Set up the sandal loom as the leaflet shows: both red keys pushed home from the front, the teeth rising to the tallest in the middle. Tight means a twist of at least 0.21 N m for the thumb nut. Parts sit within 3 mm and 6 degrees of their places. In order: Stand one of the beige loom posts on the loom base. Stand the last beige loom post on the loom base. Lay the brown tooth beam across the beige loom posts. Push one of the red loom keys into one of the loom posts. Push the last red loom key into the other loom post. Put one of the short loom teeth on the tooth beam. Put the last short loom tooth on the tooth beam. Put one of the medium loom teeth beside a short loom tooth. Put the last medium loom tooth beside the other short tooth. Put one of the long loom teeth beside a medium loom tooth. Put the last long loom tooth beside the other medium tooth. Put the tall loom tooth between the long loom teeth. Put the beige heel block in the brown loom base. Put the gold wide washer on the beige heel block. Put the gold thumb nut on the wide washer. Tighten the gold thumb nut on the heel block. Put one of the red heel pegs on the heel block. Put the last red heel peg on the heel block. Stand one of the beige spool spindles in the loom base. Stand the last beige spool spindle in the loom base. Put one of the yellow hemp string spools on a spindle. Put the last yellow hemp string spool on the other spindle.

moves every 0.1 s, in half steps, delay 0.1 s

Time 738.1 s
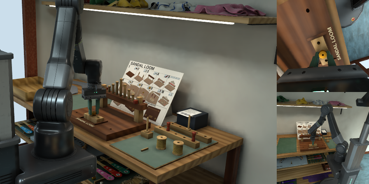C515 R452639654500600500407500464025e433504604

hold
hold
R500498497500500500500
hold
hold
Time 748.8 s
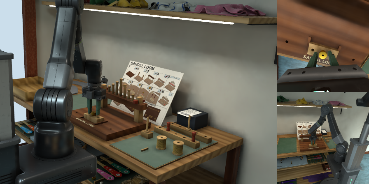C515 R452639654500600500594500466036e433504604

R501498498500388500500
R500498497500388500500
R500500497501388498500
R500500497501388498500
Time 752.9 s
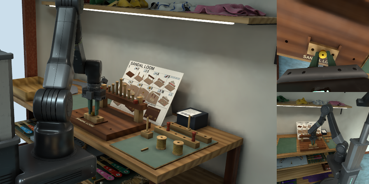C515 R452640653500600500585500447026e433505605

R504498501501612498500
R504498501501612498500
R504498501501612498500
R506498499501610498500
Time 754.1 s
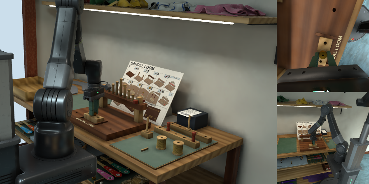C515 R452640653500600500445500417028e433505605

hold
R502498501503502500500
hold
hold
R500498500502534501500
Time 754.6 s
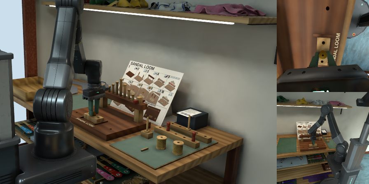C515 R452640653500600500438500422027e433505605

R500498500502560501500
R503498500501546498500
R503498500501518498500
hold
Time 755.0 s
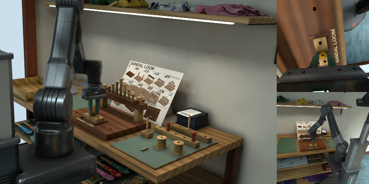C515 R452640653500600500418500443026e433505605

R502498501500500500504
hold
hold
R502498501502530501500
R502498501502558501500
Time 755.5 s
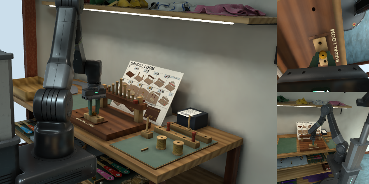C515 R452640653500600500416500446026e433505605

R503498500501548498500
R503498500
hold
hold
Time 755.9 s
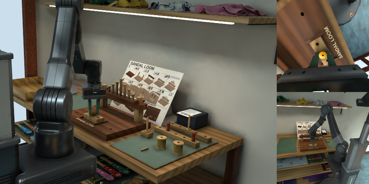C515 R452640653500600500405500469026e433505605

R501498498500500500500
hold
hold
hold
R501498498500500500510
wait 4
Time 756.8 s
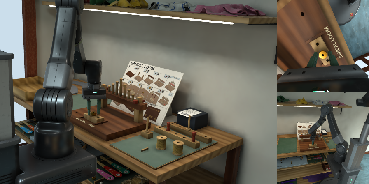C515 R452640654500600500405500469036e433505605

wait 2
R500496497
R502480497
R508462496
R532456484501490498500
R557462470500478497497
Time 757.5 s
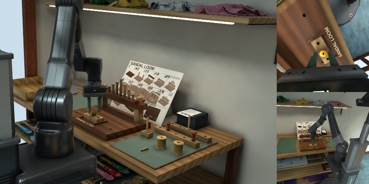C515 R453636653500600500405500469036e433503602

R583470459499466494500
R598474453498458493500
R602478451499454492500
R604478451499450492500
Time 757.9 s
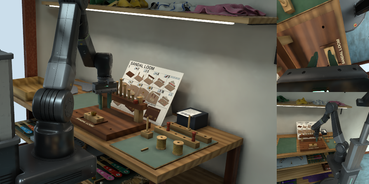C515 R469629646503600500415503448033e440499594

R604482451497446490500
R604484451497442490500
R604486451497440490500
R606488449497440488500
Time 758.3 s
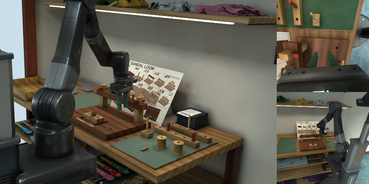C515 R491625636509600501441506419033e448497588

R606492452497440488500
R606496452496438489500
R606498452497438490500
R603500452498440489500
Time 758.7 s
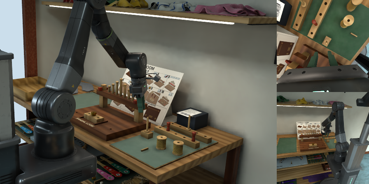C515 R514623626515599505483507402033e457498583

R603504452498442489500
R603508452497442490500
R605510453497446490500
R603512452497448490500
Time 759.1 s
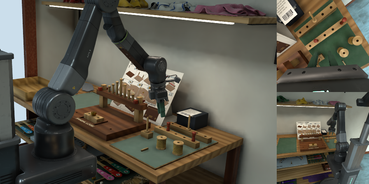C515 R536624616518598511527506404033e468500580

R600514453497452490500
R596514455499458492500
R582510461498466493500
R563506469499476494500
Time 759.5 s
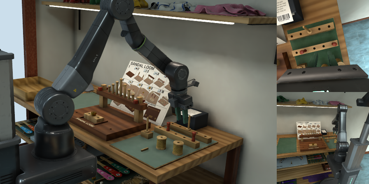C515 R558627606519597516559502419033e483507577

R543504480500486497500
R528502486
R513500492
hold
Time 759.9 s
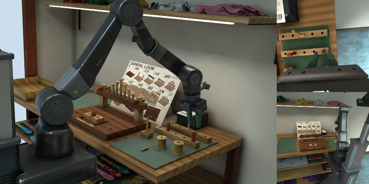C515 R569629601518597518568501427033e490511575

hold
hold
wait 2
R493498502
hold
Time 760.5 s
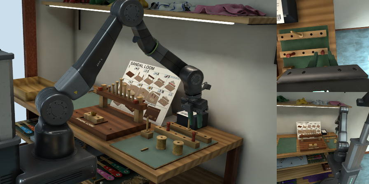C515 R570629601519597518568500427033e490511575

R496498502
hold
hold
R497516498
R495534494
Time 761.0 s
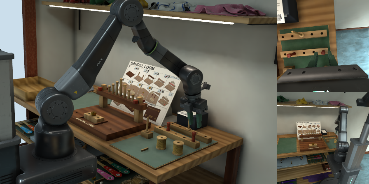C515 R569629601519597518568500427033e490511575

R496542495
R497536498498502499500
R497526500
R497518500
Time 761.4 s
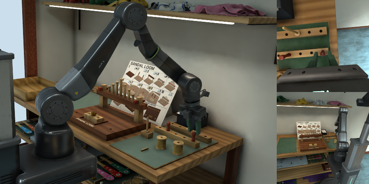C515 R569638601519597517568500426033e494514577

R498510499
R498506499500500500467
hold
R497500500
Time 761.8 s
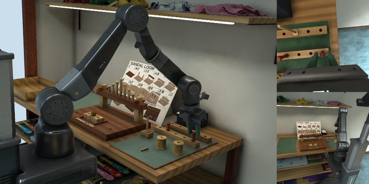C515 R569640601519597517568500426033e495516578

hold
hold
hold
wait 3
R498480499
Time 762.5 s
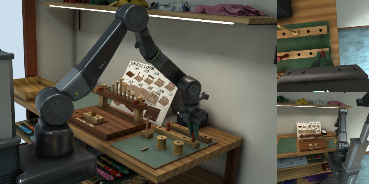C515 R569640601519597517568500426016e495516578

R496460499
R480444503
R461444508
R430456517
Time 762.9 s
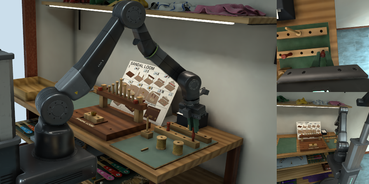C515 R568633601519597517568500426016e491512576

R403470523
R389484525
R386492525
R388496526
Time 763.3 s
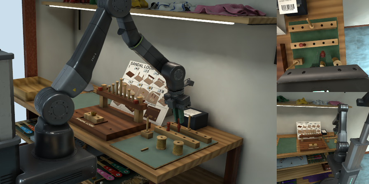C515 R549626605520597517568499426016e477503575

R388496529
R389498532
R390498533
R391498536
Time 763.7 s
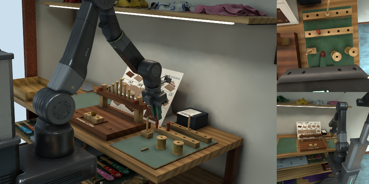C515 R525626611520597517567499426016e462497576

R393496540502498501500
R394496545
R396498549
R399498552
